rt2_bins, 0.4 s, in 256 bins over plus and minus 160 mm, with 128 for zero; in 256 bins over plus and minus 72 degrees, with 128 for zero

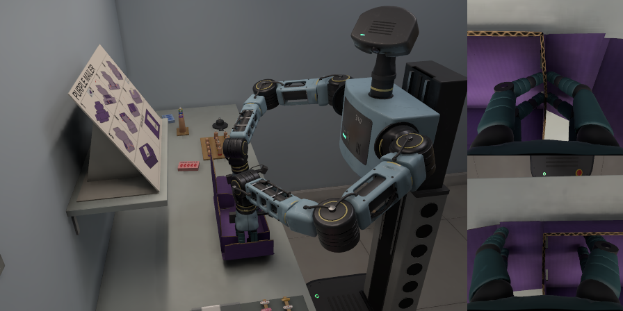R 428 -122 784, -16 0 -99, 1 100 0, 110, tips 18 -63 132, 19 63 131, -19 63 132, -19 -70 129. L 470 105 789, 2 0 -100, 1 100 0, 0, tips 19 8 131, 19 -7 126, -19 -7 127, -19 7 127. Base. Camera 603 1024 1620, -10 -87 -49, -99 13 -4

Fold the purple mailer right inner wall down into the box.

0 141 127 186 130 111 128 83 128 136 127 128 120 127 128 120 127 128 137 128 128 128 128 128 128 128 255 128 128 128 128 128 128 128 128 128 128 128 128 128 128 128
